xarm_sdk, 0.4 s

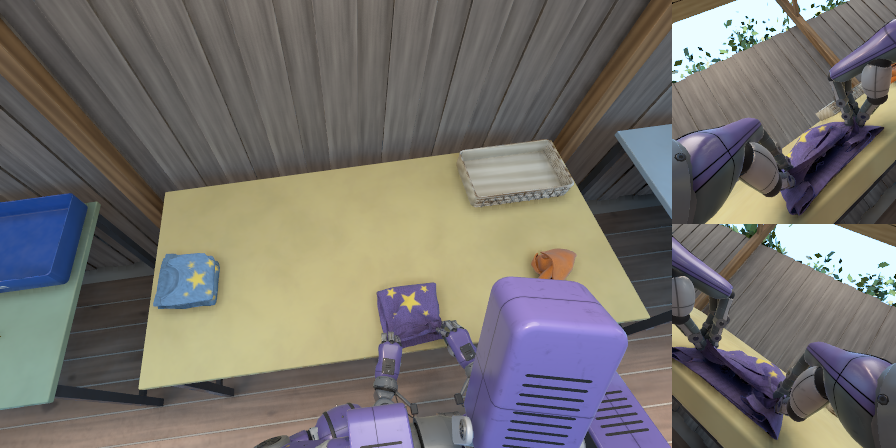R 348 -65 819, 65 19 -74, 71 20 68, 0, tips 12 35 125, 22 47 125, 1 50 127, -13 47 122. L 338 81 820, 65 -19 -74, -71 20 -68, 0, tips 15 -36 125, 22 -50 126, 4 -47 126, -12 -47 122. Base. Camera 127 216 1943, 49 -1 -87, -11 -99 -6
right.set_servo_cartesian([348.0, -65.4, 819.5, 137.4, -0.1, 106.2])
right.set_gripper_position(0)
right.move_thumb(12.2, 35.3, 124.7)
right.move_index(21.7, 47.0, 124.6)
right.move_middle(1.4, 49.9, 126.9)
right.move_ring(-12.9, 47.2, 122.0)
left.set_servo_cartesian([338.2, 81.3, 819.7, -137.5, 0.0, -105.9])
left.set_gripper_position(0)
left.move_thumb(15.4, -36.3, 124.7)
left.move_index(22.0, -49.9, 125.6)
left.move_middle(4.1, -47.4, 125.9)
left.move_ring(-12.2, -46.7, 121.7)
base.move(0.0, 0.0, 0.0)

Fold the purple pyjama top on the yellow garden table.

right.set_servo_cartesian([344.4, -65.5, 813.9, 137.3, -0.1, 106.2])
right.move_thumb(19.8, 71.5, 107.5)
right.move_index(17.8, 27.8, 114.2)
right.move_middle(5.5, 36.8, 119.6)
left.set_servo_cartesian([334.4, 81.8, 814.3, -137.3, -0.3, -105.9])
left.move_thumb(19.3, -71.8, 107.6)
left.move_index(18.1, -27.7, 114.5)
left.move_middle(5.1, -36.7, 119.8)
left.move_ring(-12.2, -47.4, 121.6)
base.move(0.2, 0.0, 0.0)
